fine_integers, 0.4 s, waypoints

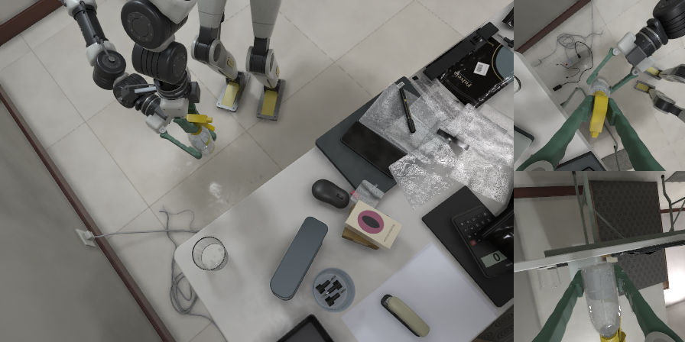R 574 91 25, 34 92 -20, -94 35 1, 49. L 574 89 166, 0 -1 -100, -97 -24 0, 20. Camera 906 405 985, -29 -15 -94, -28 96 -7
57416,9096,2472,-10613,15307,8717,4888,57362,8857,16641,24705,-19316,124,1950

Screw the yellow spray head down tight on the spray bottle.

57397,8998,2417,-10695,15308,8651,4331,57311,8905,16731,16807,-26653,-36,1019
